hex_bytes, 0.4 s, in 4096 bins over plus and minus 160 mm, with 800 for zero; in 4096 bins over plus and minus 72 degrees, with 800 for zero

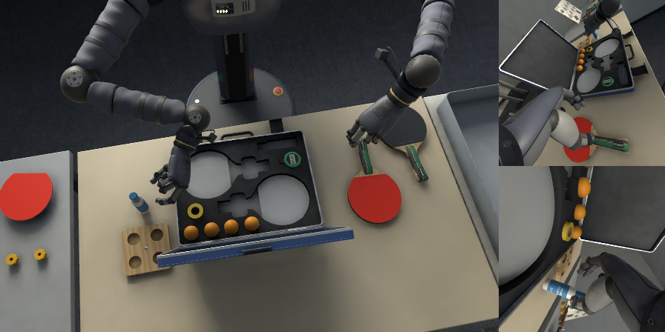R -267 1043 369, -81 48 -35, 39 0 -92, 44, tips 15 17 124, 24 77 126, 7 76 125, -10 40 66, -21 39 59. L 279 965 497, 0 100 0, 80 0 61, 55, tips 15 -12 124, 24 -82 126, 6 -82 126, -10 -40 66, -22 -39 60. Base. Camera 1138, -2 92 39, 100 2 0

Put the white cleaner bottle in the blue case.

7F77FA82180080080088B8008008008008008008008008008008008008008008008008008008008008006DD800800800800800800800800800800800800800800800800800800
